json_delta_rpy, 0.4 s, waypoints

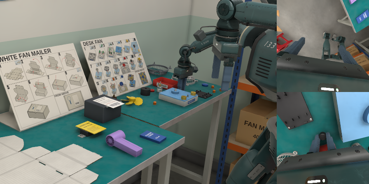R 283 -622 18, 0 0 -100, 70 71 0, 21. L 329 256 345, 0 0 -100, 0 -100 0, 110. Base. Camera 638 1371 679, -6 -94 -33, -100 4 8

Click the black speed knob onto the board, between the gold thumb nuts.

{"right": {"position": {"x": -0.2, "y": 1.2, "z": 6.4}, "grip": 0.00}, "base": {"forward": -0.1, "left": 0.0, "turn_left": 0.0}}
